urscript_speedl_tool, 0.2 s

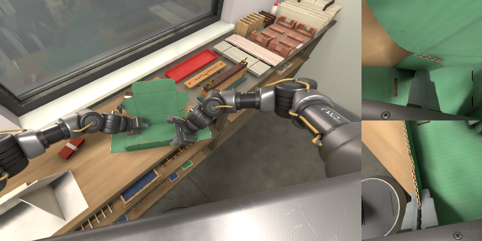R -38 689 350, -53 84 -7, -16 -1 99, 3. L -175 695 440, 45 78 44, 88 -47 -7, 0. Base. Head -11 56. Camera 736, 0 83 56, 100 0 0

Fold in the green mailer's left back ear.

speedl(in_tool([0.000, 0.000, 0.000, 0.01, 0.01, 0.01]), a=5) # right
rq_move(255) # right
speedl(in_tool([-0.020, -0.011, -0.019, 0.00, 0.00, 0.00]), a=5) # left
rq_move(255) # left
set_base([0.000, 0.000, 0.00])
set_head([0.00, 0.00])
